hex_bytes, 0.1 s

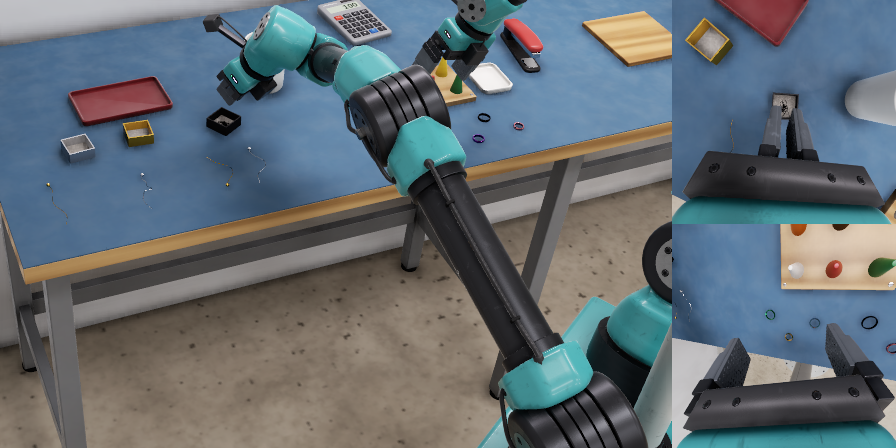R 285 1027 1600, -36 93 8, 79 26 56, 94. L -84 1072 1548, -44 83 34, 61 -1 79, 11. Camera 1162, 6 66 75, 100 -9 0

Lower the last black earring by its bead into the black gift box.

8008008008008008000007D27E6729800800800E24
